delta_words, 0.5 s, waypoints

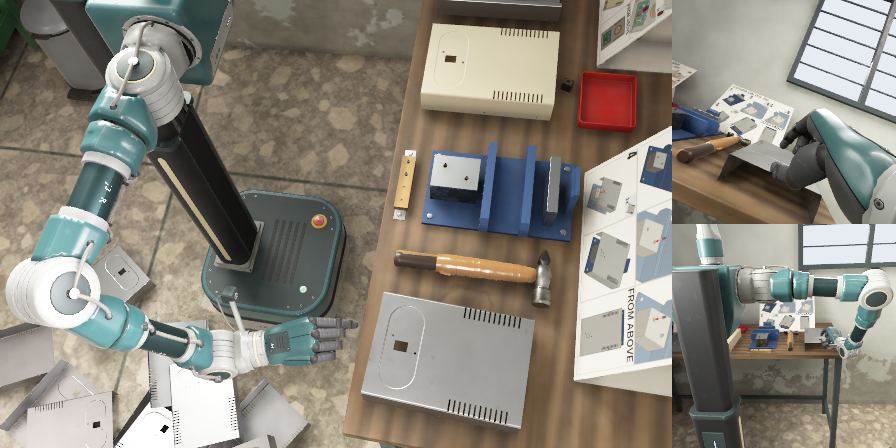R -124 1139 358, 80 55 23, 59 -80 -11, 12, tips 15 28 124, 15 66 126, 7 43 75, -10 40 66, -21 39 60. Base. Camera 1244, -11 89 44, 99 12 0

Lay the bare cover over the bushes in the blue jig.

R left 3 down 48 near 48 tipnear 14 cw 24 tipright 19t500500500i500500500m500500500r500500500l500500500 B500500500
